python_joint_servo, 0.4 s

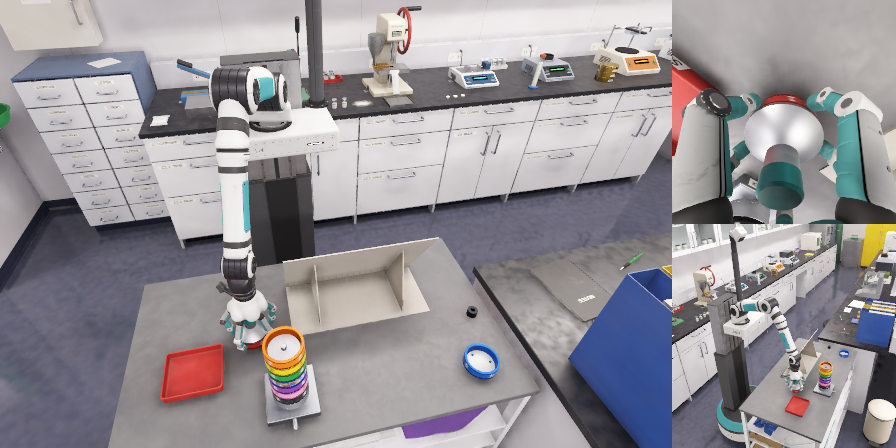R joints 16 63 90 0 24 -94, 604 -151 31, 4 -1 -100, 21 98 0, 88, tips 0 -55 146, 51 -16 146, 30 41 147, -28 41 146, -50 -15 146. Torso joints 837. Base. Camera 1279 -68 943, -75 18 -64, 24 97 -1
arm.servo_j([0.272, 1.107, 1.566, 0.000, 0.420, -1.636])
arm.gripper.move(0.088)
arm.move_thumb(0.000, -0.055, 0.146)
arm.move_index(0.051, -0.016, 0.146)
arm.move_middle(0.030, 0.041, 0.147)
arm.move_ring(-0.028, 0.041, 0.146)
arm.move_little(-0.050, -0.015, 0.146)
torso.move(0.837)
base.move(0.000, 0.000, 0.000)

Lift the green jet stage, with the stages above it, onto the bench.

arm.servo_j([0.273, 0.908, 1.672, -0.001, 0.513, -1.636])
arm.gripper.move(0.122)
arm.move_thumb(0.000, -0.072, 0.146)
arm.move_index(0.067, -0.022, 0.146)
arm.move_middle(0.041, 0.057, 0.147)
arm.move_ring(-0.041, 0.057, 0.147)
arm.move_little(-0.067, -0.022, 0.146)
